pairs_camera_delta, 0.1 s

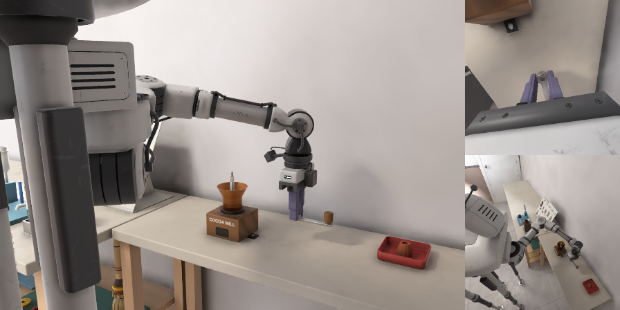R 158 144 998, 1 98 22, 53 -19 83, 21. Base. Camera 425, -1 -98 -21

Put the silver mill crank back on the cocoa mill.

position x=-5 y=-52 z=-10 rotation rx=-0.2 ry=+0.0 rz=+0.1 grip=-21 | base forward=+0 left=+0 turn_left=+0.0
